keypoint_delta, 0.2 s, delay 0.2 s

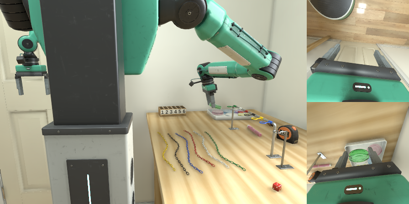R 337 250 1123, 21 98 0, -2 0 100, 65. L -540 131 879, 0 100 0, -100 0 -1, 110. Base. Camera 333, 0 20 98, 100 1 0

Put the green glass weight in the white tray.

R499537494547485513550483493 L500500500 B500500500
